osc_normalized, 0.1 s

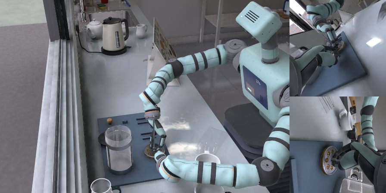R 603 72 37, 40 20 -89, -46 89 -1, 5, tips 12 30 103, 20 49 105, 6 47 104. L 602 157 9, -2 -33 -94, -14 93 -33, 0, tips 28 -66 79, 24 -92 101, 5 -34 54. Base. Camera 866 1032 889, -20 -83 -52, -97 25 -2

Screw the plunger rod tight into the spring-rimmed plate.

[-0.002, 0.001, -0.001, -0.001, 0.003, -0.273, 1.00, 0.003, 0.009, -0.002, 0.000, 0.000, 0.000, -0.004, -0.011, 0.001, 0.000, 0.000, 0.000, 0.000, 0.000, 0.000, 1.00, 0.000, 0.000, 0.000, 0.000, 0.000, 0.000, 0.000, 0.000, 0.000, 0.000, 0.000, 0.000]
